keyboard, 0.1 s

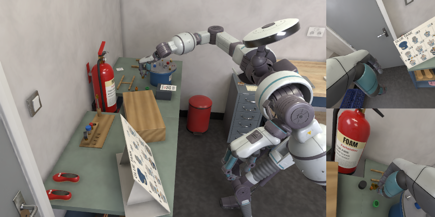R -115 845 1683, -11 99 3, -87 -11 47, 0, tips 21 50 153, 25 69 155, 8 55 79. L 262 624 579, 0 100 0, 95 0 33, 40, tips 21 -27 153, 30 -88 155, 6 -88 154. Base. Camera 1006, 2 56 83, 100 -3 0

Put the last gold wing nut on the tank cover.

R> d8 r8 w6 e4
